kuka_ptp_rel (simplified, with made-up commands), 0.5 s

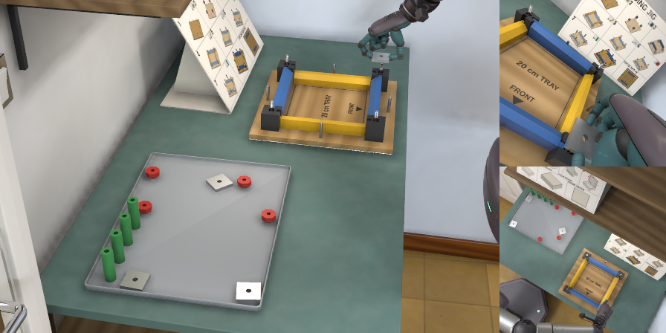R joints 81 67 21 50 20 54 -83, 363 -597 905, 0 0 -100, 100 -5 0, 24, tips 16 20 107, 16 74 108, 6 45 63, -10 42 56, -22 42 50. Torso joints 702. Base. Camera 391 1155 1755, 15 -81 -57, -98 -18 0

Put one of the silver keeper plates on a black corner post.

PTP_REL {A1 -0.31, A2 1.15, A3 -0.29, A4 -1.99, A5 -0.28, A6 1.37, A7 0.09}
GRIP(9.1)
